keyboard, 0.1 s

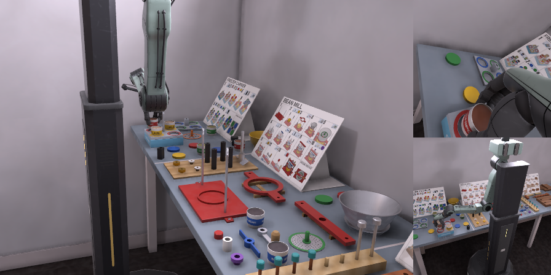R -258 496 1915, 0 100 0, 48 0 88, 44, tips 20 23 149, 30 85 150, 8 86 150, -14 52 67. Base. Camera 600, 1 29 96, 100 -2 0

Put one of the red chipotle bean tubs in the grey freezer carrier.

> d1 f7 x15
